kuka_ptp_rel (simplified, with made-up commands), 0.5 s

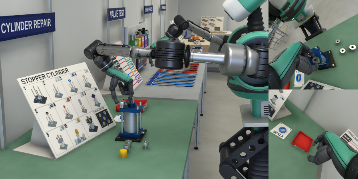R joints 55 77 -28 128 70 -86 43, 447 -289 230, 0 0 -100, 100 -1 0, 23, tips 15 20 124, 15 73 125, 6 44 75, -10 40 66, -22 39 60. L joints 101 16 -99 47 126 -114 -131, 522 125 149, 0 -1 -100, 97 25 0, 16, tips 15 -25 124, 15 -69 126, 6 -44 74, -10 -40 66, -21 -39 60. Torso joints 269. Base. Camera 178 1563 525, 20 -96 -22, -98 -20 0

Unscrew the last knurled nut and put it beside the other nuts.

R: PTP_REL {A1 -0.13, A2 0.16, A3 0.03, A4 -0.10, A5 0.09, A6 0.22, A7 -0.11}
R: GRIP(22.6)
L: PTP_REL {A1 -0.11, A2 -0.63, A3 0.04, A4 -0.64, A5 -0.59, A6 -0.71, A7 -1.43}
L: GRIP(16.3)
